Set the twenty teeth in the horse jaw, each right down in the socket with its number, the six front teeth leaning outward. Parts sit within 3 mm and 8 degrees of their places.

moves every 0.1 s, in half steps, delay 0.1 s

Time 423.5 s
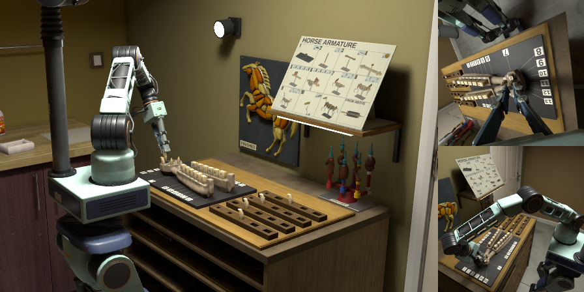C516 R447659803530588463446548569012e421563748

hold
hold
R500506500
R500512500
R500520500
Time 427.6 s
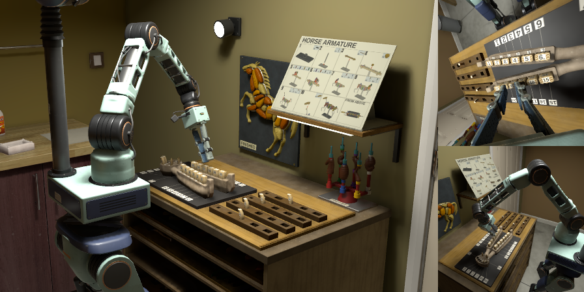C516 R492656765529588464445547570022e437542729

R583498427
R585500428500500500500
R585500428
R583500427502500501500
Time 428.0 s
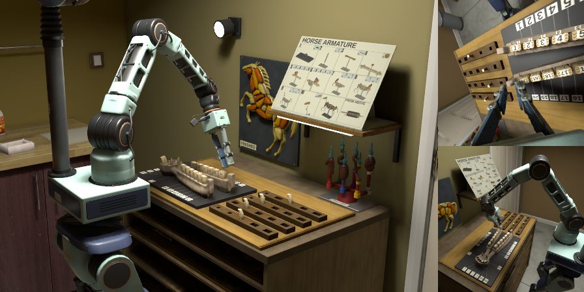C516 R511656749529589464445546570022e445539722

R585500428
R585506428
R578522434
R566536443
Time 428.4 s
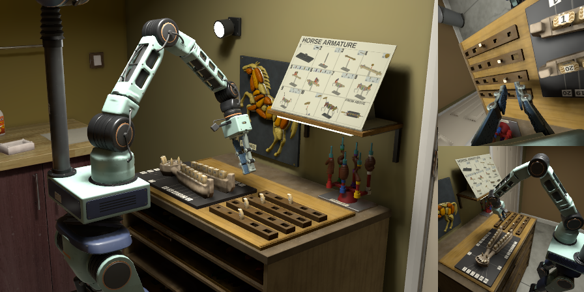C516 R529657733528589465445545570022e454539717

R544548461
R522552482
R507540495
R502526501
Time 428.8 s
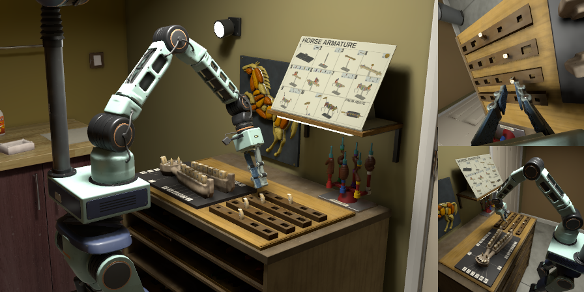C516 R538667726528589465445545570022e462544718

R499512502
hold
hold
hold
R504514493
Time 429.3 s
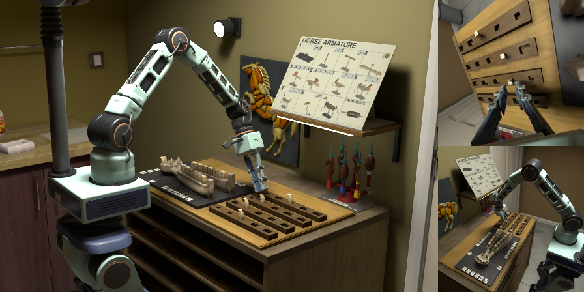C516 R538670726529589465445545570022e463546719

R508526488
R511528487
R506520492
R503510495
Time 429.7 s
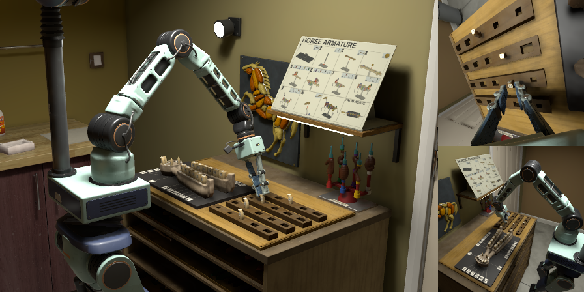C516 R539673724529589465445545570022e465548720

hold
hold
R500500500500500500478
hold
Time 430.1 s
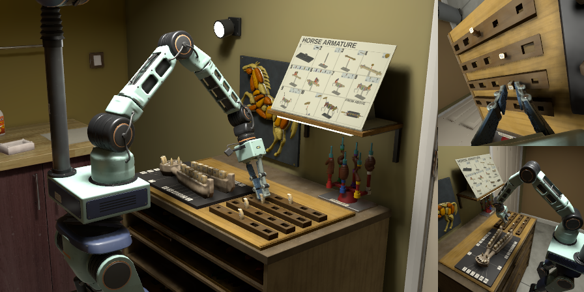C516 R539675723529589465445545570022e465549721

hold
hold
hold
hold
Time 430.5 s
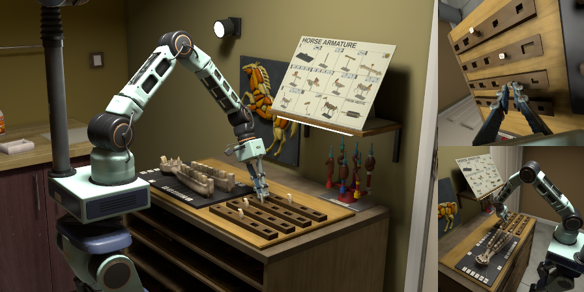C516 R539675723529589465445545570012e465549721

hold
hold
R500486500
R499468502
R496440503
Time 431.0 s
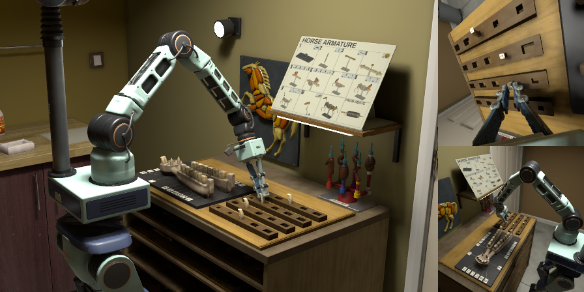C516 R540674723529589465445545570012e465548720

R493418505
R479408519
R463412533
R446432551
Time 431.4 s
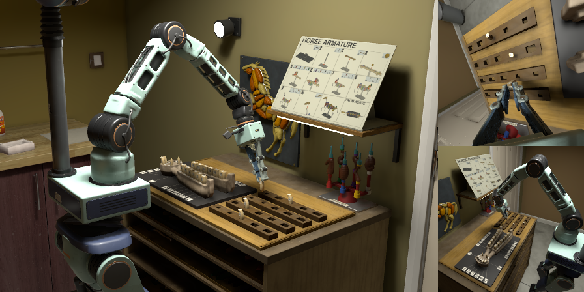C516 R538660724529589465445545570012e459540714

R431452562
R424474567
R422490573498500499500
R422498573
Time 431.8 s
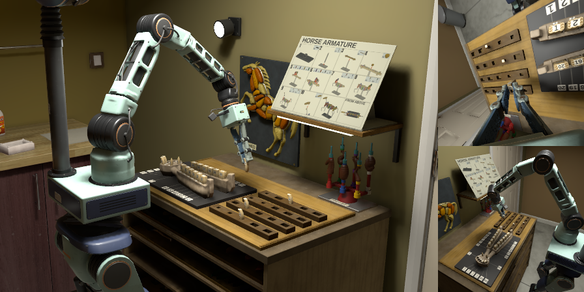C516 R523646738529589465445545570012e449535714

R420502572
R420502572497502501500
R419502574
R421502574500500500500
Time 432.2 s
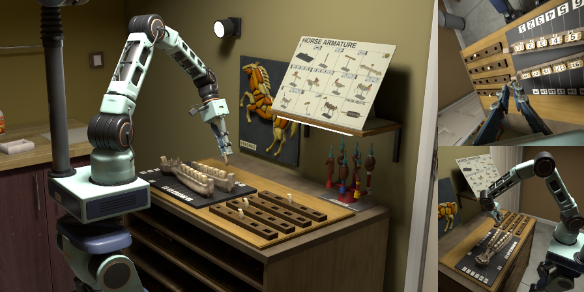C516 R506646754530588464446547570012e442536720

R422500571
R421500570500500500500
R422502573498500499500
R422502573
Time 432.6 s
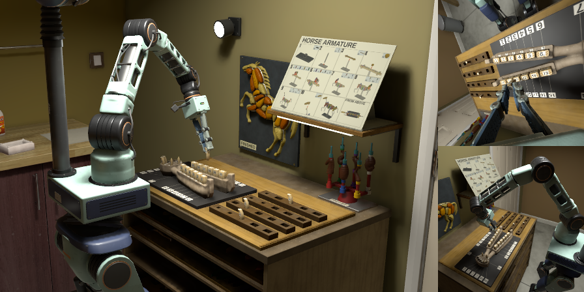C516 R488646771530588463446547570012e436540727

R422502571
R420500572500500500500
R420502572
R422504573
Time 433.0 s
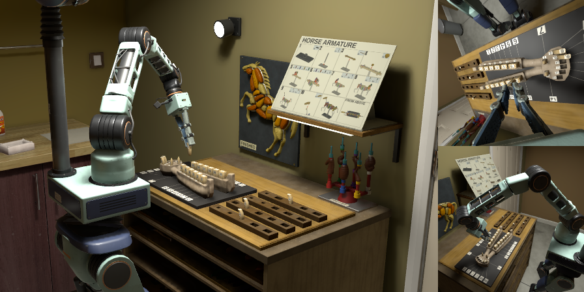C516 R470646787530588462446548569012e430547736

R422510571500500500500
R431522562
R446536551
R468548529500500500500
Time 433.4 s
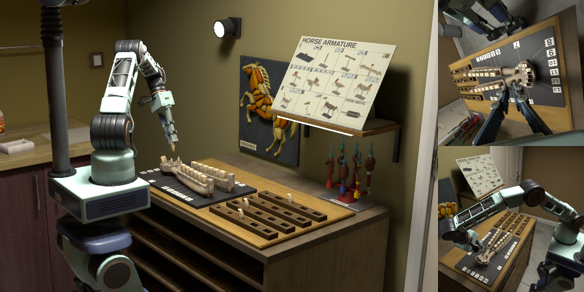C516 R454649802530587462446549569012e423559746

R488552512
R499540502
R502524501
R500512500
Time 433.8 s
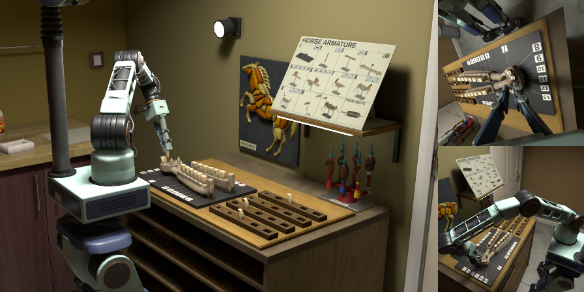C516 R449659806531587461447549569012e422568751

hold
hold
hold
R501504498
R501512498
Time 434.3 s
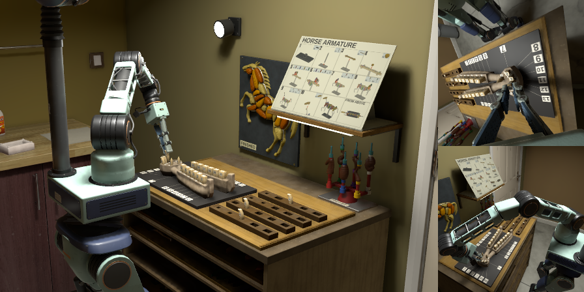C516 R449660806530587462446549569012e422568751

R500520500
R500524500
R500522500
R500520500
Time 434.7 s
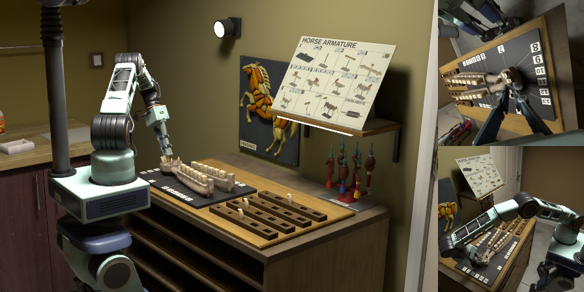C516 R449663806530587462446549569012e422570752

hold
hold
R500500500
hold
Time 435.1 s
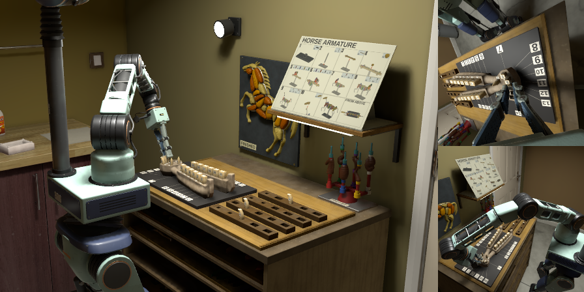C516 R449665806531587461447549569012e422571752

hold
hold
R500502500500500500510
hold
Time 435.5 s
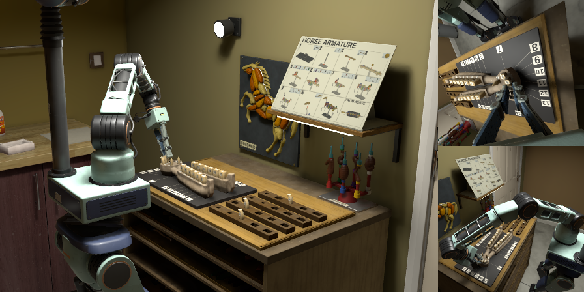C516 R449665806530587462446549569012e422570752

hold
hold
hold
hold
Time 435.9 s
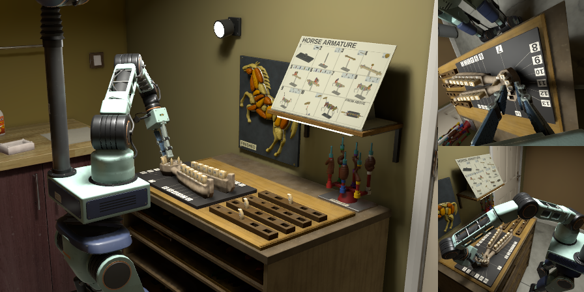C516 R449666806530587462446549569022e422570752

hold
R496490507
R493480510
R493470510
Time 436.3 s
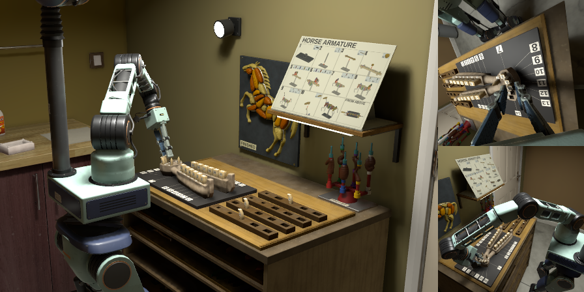C516 R449665807530587462446549569022e422571752

R502462505
R529466486
R562476461
R579486445
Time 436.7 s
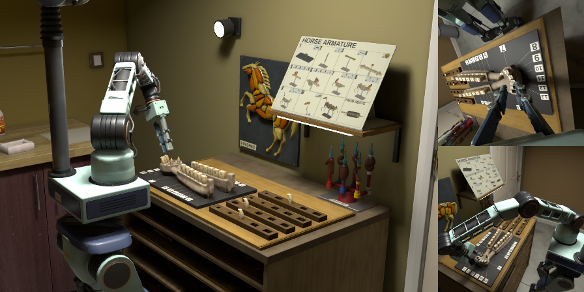C516 R451658807531587462446549569022e422567751

R587492438
R587496438
R587498436502500501500
R587500436
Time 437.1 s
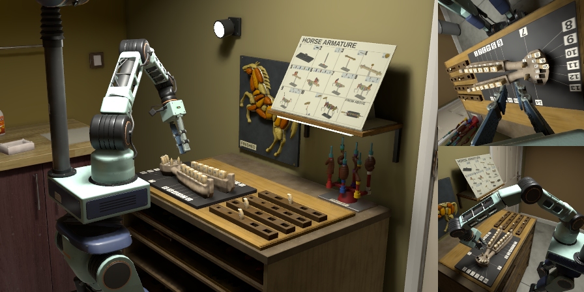C516 R467656795530587462446549569022e430556743

R587500436
R587500438
R587498438500500500500
R590498435
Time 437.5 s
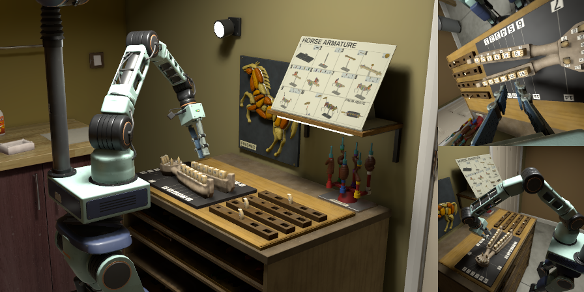C516 R486656781530588463446548569022e437549736

R589498437502500501500
R587500436
R587500436
R587500438500498500500
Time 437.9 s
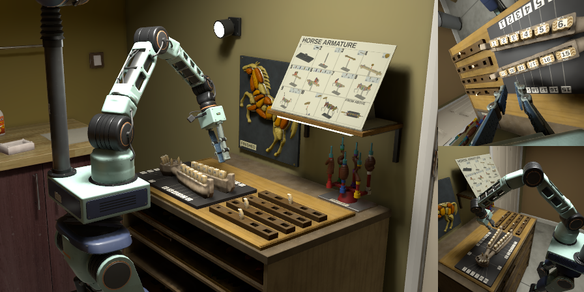C516 R505656767529588464446547570022e446545730

R587498438
R587498438502500501500
R589500437
R587500436
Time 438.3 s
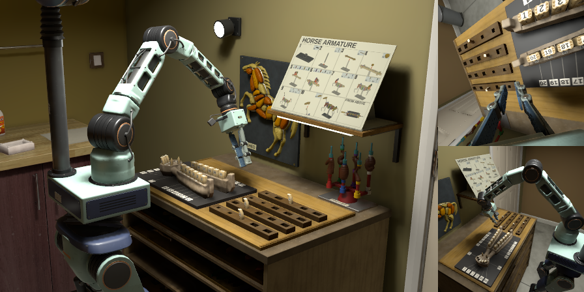C516 R527655751529589464445546570022e455545724

R587500438
R587502438
R587508438502500501500
R578524443
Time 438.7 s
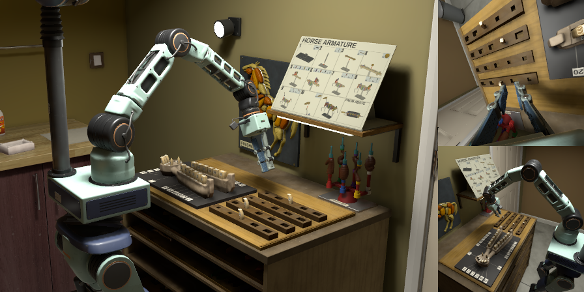C516 R547656737529589464445546570022e465547719

R566538452
R545548469
R523550485
R507540495
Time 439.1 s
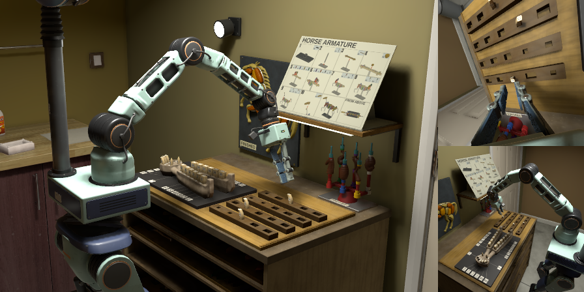C516 R561663726527589465445545570022e475554716

R502524501
R499512502
hold
hold
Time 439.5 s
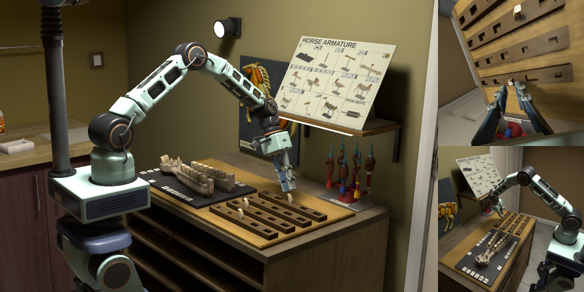C516 R562669725528589465445545570022e477557718

hold
R505512494
R508526488
R509528487
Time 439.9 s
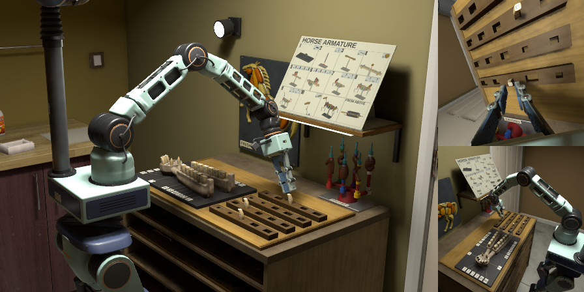C516 R562670725528589465445545570022e477558718

R507522490
R504510496501498498500
hold
R500500500
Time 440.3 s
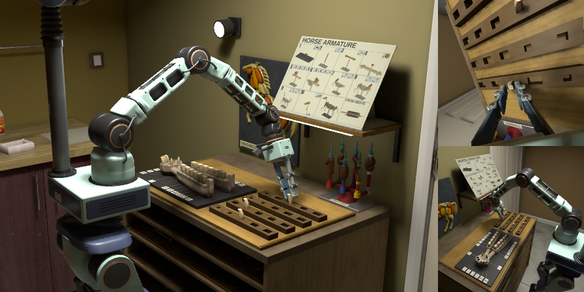C516 R564675723529589465444545570022e479560718

R500500500500502500478
hold
hold
hold
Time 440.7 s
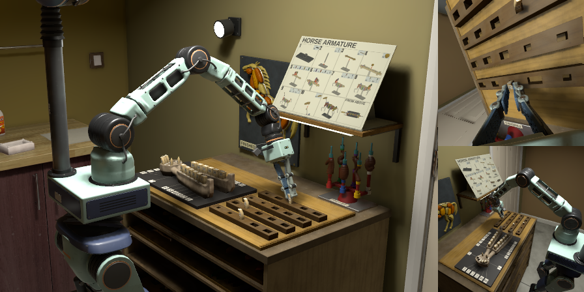C516 R564675723529589465445545570013e479560718

hold
hold
hold
hold
R500486500
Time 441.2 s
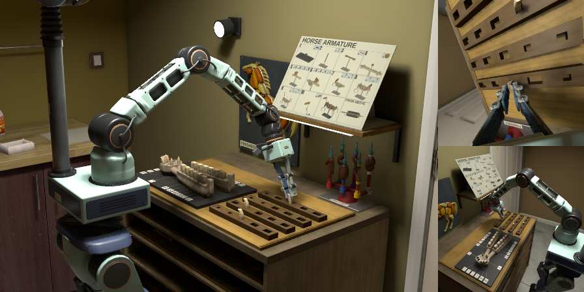C516 R564675723529589465445545570012e479560718

R500466500
R496436503
R490416506
R475404519
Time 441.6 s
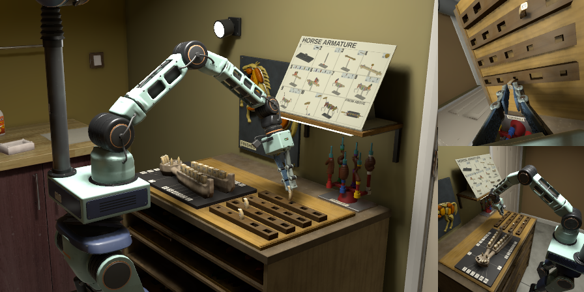C516 R563665723529589465445545570012e477556716

R457410532
R436430548
R422456557
R414478565
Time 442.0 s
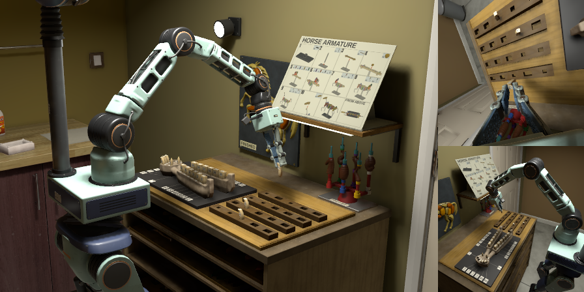C516 R552648732529589466445545570012e467545714

R411492567497500501500
R413500568
R411502567
R411502567
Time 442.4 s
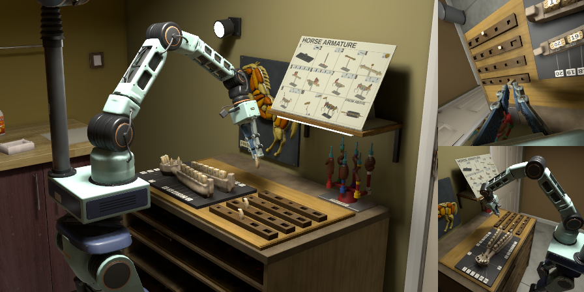C516 R533646747529589465445546570012e456541719

R411502567500500500500
R411502567
R411500567
R411500567498500499500
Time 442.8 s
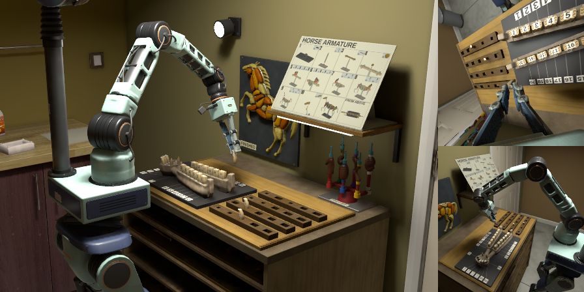C516 R513646762530589465445546570012e447541724

R413502566
R413502566
R413500566
R411500567
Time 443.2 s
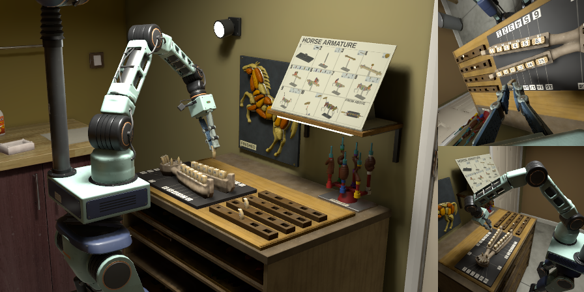C516 R494646777530588464445547569012e440544730

R411502567
R411502567500502500500
R411502567
R413504568498500499500
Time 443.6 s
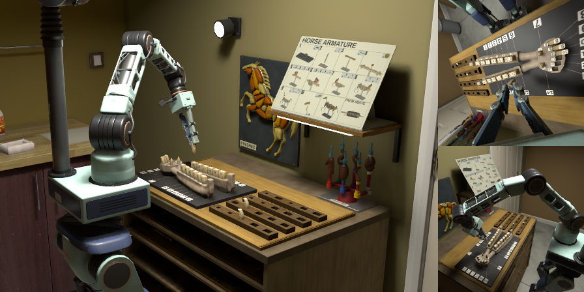C516 R474646792530588463446547570012e432550738

R413508566
R421520559
R436534548
R460548531
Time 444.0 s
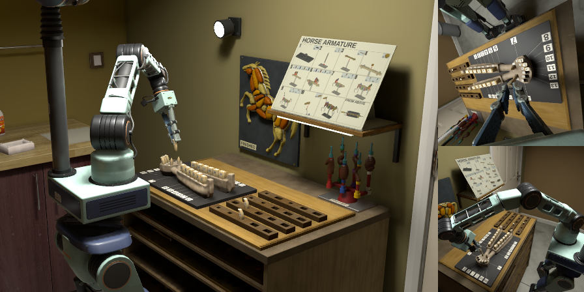C516 R456649806530588463446548569012e425561747

R485554513
R499542502
R500526500
R500510500
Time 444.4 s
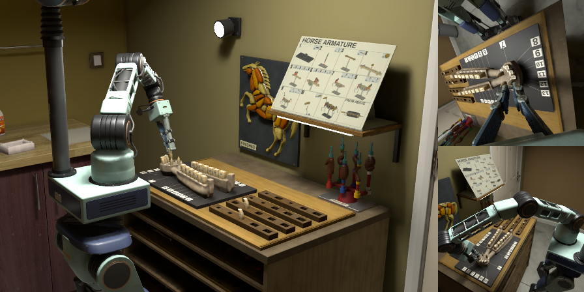C516 R452659809530588463446548569012e423570752

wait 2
R500500500
hold
R500504500
R502508501
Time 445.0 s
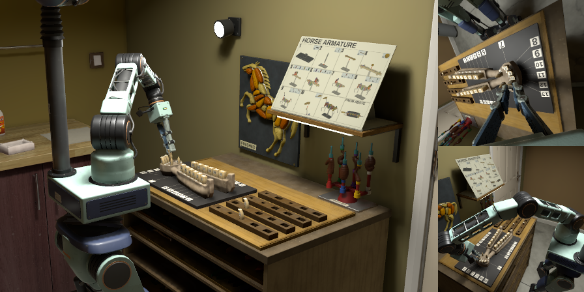C516 R452660809530588463446548569012e423570752

R502516501
R500522500
R501526498
R500522500
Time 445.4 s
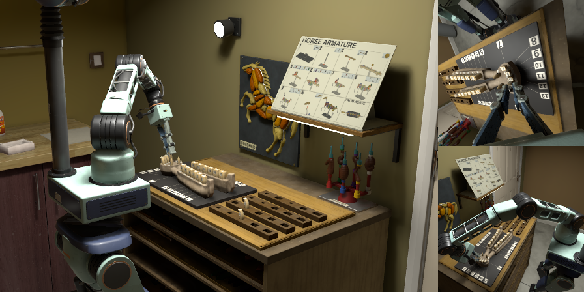C516 R453662809530588463446548569012e423571752

R500514500
hold
hold
R501502503
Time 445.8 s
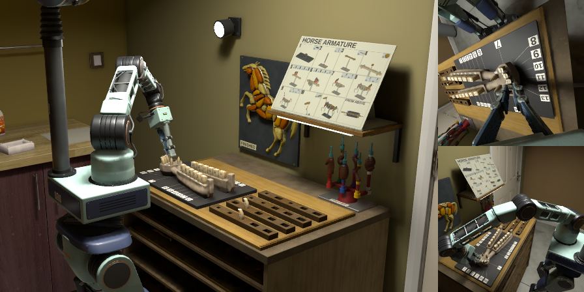C516 R452665808530588463446548569012e423573753

hold
R500502500
hold
R500500500
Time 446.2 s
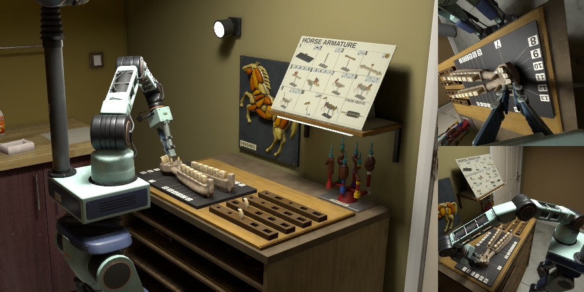C516 R453665809530588463446548569012e423573753

hold
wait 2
R500500500500500500510
hold
hold
